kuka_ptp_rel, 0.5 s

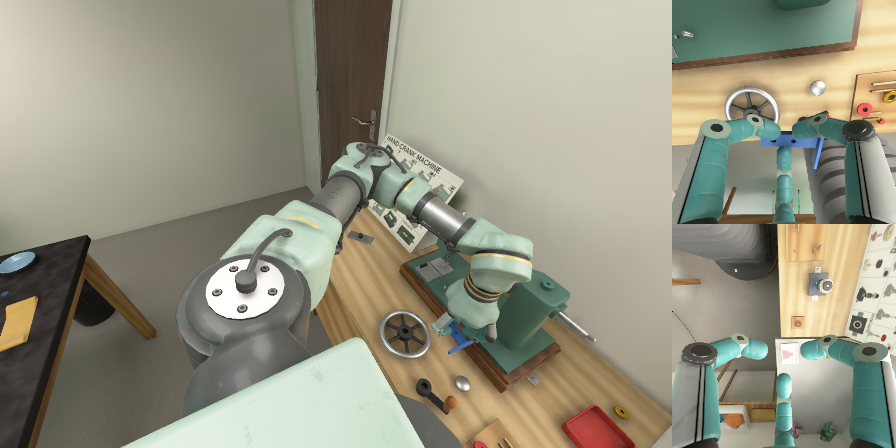R joints 146 74 -122 132 -105 120 -134, 304 -349 397, 0 0 -100, 86 -51 0, 40, tips 0 -28 133, 24 14 133, -24 14 133. L joints 82 49 -98 120 -134 99 -23, 419 228 157, 2 3 -100, 41 -91 -2, 21, tips 0 19 132, 13 -5 131, -20 -11 133. Torso joints 463. Base. Head 65 41. Camera 61 76 708, 32 68 -65, 90 -43 0

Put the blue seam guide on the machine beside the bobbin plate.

R: GRIP(40.3)
L: PTP_REL {A1 -2.46, A2 3.85, A3 3.82, A4 1.64, A5 -1.82, A6 2.43, A7 17.01}
L: GRIP(6.2)
